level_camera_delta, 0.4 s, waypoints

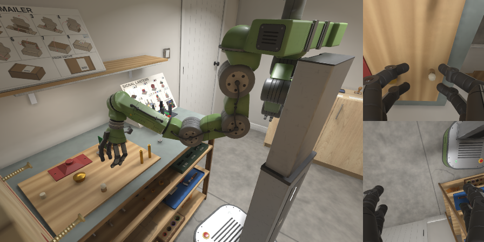R 635 545 1116, 0 100 0, -76 0 -65, 126, tips 18 -74 147, 18 74 147, -18 74 147, -18 -74 147. L -280 530 610, -18 95 -26, 82 0 -58, 47, tips 19 31 146, 18 -32 146, -18 -31 146, -18 32 146. Base. Camera 635, 1 48 88, 100 -3 0

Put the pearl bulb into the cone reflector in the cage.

R500500500i500500500 L472524413495501505501t500500500i500501500m500500500r500500500 B500500500
